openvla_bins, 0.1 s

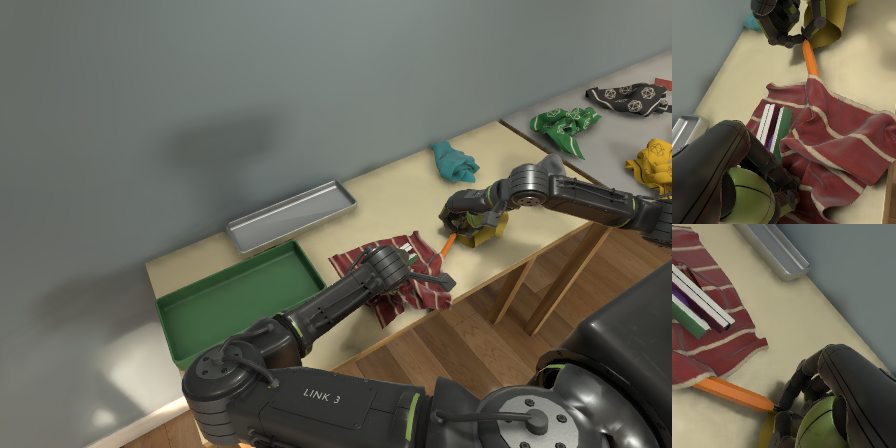R 282 19 939, 3 68 73, -74 -48 47, 0, tips 17 36 106, 20 52 107, 7 45 63, -10 43 56, -22 41 51. L 122 134 852, 2 68 73, -26 71 -65, 0, tips 14 -40 124, 17 -50 125, 6 -44 67, -10 -42 59, -22 -40 54. Base. Camera 1515, -2 -68 -74

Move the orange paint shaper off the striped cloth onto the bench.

129 125 129 128 126 126 1 128 128 128 128 128 128 128 128 128 128 128 128 128 128 128 128 128 128 128 128 128 0 128 128 128 128 128 128 128 128 128 128 128 128 128 128 128 128 128 128
